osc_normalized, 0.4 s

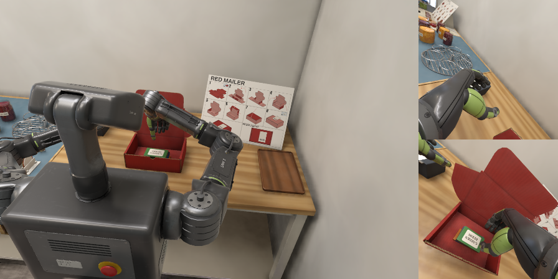R 539 3 968, 0 1 -100, 100 -1 0, 35, tips 15 22 124, 21 72 125, 4 71 125, -12 73 121, -27 75 109. L 668 241 981, 85 -32 -43, -36 -93 -1, 60, tips 15 -9 125, 21 -84 125, 4 -85 125, -12 -85 122, -27 -87 109. Base. Camera -355 -233 1587, 82 1 -57, 7 -100 7

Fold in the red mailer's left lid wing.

[0.049, 0.030, 0.567, -0.003, -0.132, -0.001, 0.45, 0.003, 0.001, -0.003, 0.000, -0.023, -0.003, 0.000, -0.008, 0.000, 0.000, -0.016, 0.000, 0.001, -0.015, 0.000, 0.000, 0.000, 0.000, 0.000, 0.000, 0.000, -0.25, 0.000, 0.000, 0.000, 0.000, 0.000, 0.000, 0.000, 0.000, 0.000, 0.000, 0.000, 0.000, 0.000, 0.000, 0.000, 0.000, 0.000, 0.000]
